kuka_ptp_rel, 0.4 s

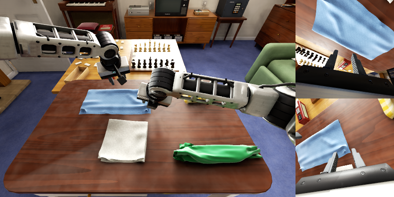R joints 67 22 -82 102 43 -81 92, 490 -12 876, 47 12 -87, -16 -96 -22, 42. L joints 100 24 -116 80 82 -58 -102, 591 129 906, 38 2 -92, -27 96 -9, 42. Torso joints 402. Base. Head 0 46. Camera 121 0 1276, 70 0 -72, 0 -100 0

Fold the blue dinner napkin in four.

R: PTP_REL {A1 1.74, A2 -3.65, A3 -3.09, A4 -5.69, A5 1.12, A6 0.41, A7 -9.25}
L: PTP_REL {A1 -5.90, A2 -14.94, A3 1.66, A4 -19.09, A5 4.04, A6 -2.22, A7 -16.29}
